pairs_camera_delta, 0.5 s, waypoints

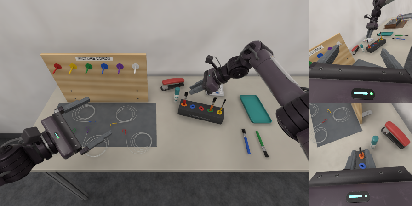R 175 -61 754, -66 35 67, 29 -71 65, 21. L -169 41 476, 73 -45 51, 59 79 -15, 110. Camera 676, 0 -67 -74

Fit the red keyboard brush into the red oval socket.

R: position x=-30 y=+42 z=+58 | L: position x=-1 y=+0 z=+1
